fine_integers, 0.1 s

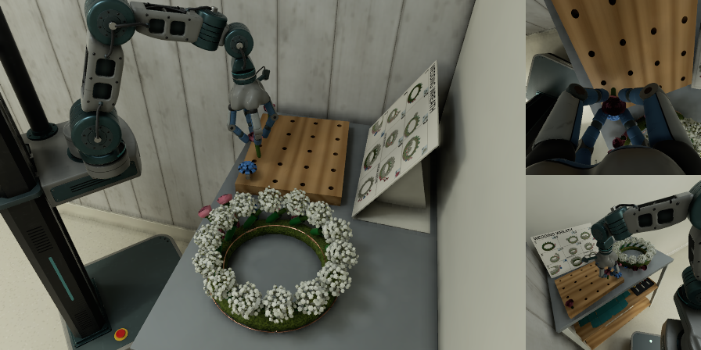R 440 -281 134, 6 -14 -99, -29 -95 12, 30, tips 0 -24 157, 25 0 157, 0 26 157, -26 0 157. Base. Camera -19 -1117 796, 38 66 -65, 86 -51 -2
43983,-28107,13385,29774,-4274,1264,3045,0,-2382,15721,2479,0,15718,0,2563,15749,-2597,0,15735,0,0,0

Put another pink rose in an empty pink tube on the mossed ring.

43927,-30022,13816,28226,-3865,1891,1589,0,-860,15054,406,0,14696,0,212,14602,-317,0,14608,-1,-2,-1
